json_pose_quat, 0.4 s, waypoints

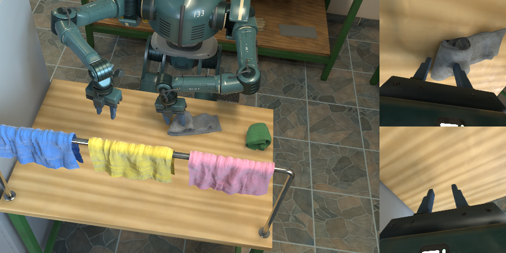R 532 -205 1004, 0 0 -100, 25 97 0, 43. L 394 26 832, 3 24 -97, 14 96 24, 55. Base. Camera 1476 117 2210, -61 -2 -79, -12 99 7
{"right": {"position": [0.532, -0.205, 1.004], "rotation": [0.000, 0.126, 0.992, 0.002], "gripper": 0.043}, "left": {"position": [0.394, 0.026, 0.832], "rotation": [0.006, 0.070, 0.990, 0.122], "gripper": 0.055}, "base": [0.000, 0.000, 0.000]}

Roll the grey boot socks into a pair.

{"right": {"position": [0.531, -0.205, 1.004]}, "left": {"position": [0.394, 0.026, 0.824], "rotation": [0.007, 0.070, 0.990, 0.121]}, "base": [0.000, -0.001, 0.001]}
